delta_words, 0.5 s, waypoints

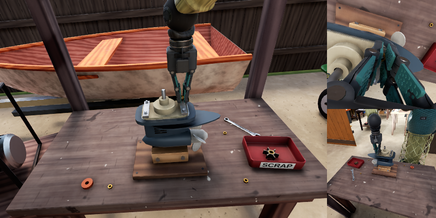R 37 293 505, 0 100 0, 100 0 0, 8. Base. Camera 553, -4 56 83, 100 7 0

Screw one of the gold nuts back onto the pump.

R down 2 away 1 cw 61 close 7 B500500501
